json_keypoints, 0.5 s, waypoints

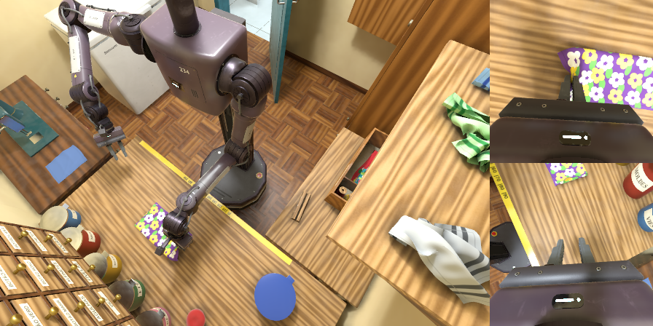R 417 -258 981, 37 41 -83, 89 -42 18, 29. L 576 185 895, 32 -1 -95, -5 -100 0, 4. Base. Camera 481 486 1879, -33 -25 -91, -54 84 -4
{"right": {"points": [373.6, -307.0, 1081.0, 395.8, -247.3, 976.4, 439.2, -267.9, 985.2]}, "left": {"points": [537.5, 186.5, 1008.7, 575.2, 172.8, 894.9, 576.3, 197.1, 895.0]}, "base": [0.0, 0.0, 0.000]}

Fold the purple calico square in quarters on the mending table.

{"right": {"points": [373.6, -307.0, 1081.2, 395.9, -247.3, 976.6, 439.2, -267.9, 985.4]}, "left": {"points": [535.7, 180.9, 1013.3, 574.4, 170.3, 899.8, 575.4, 190.5, 900.0]}, "base": [-0.1, 0.2, 0.000]}
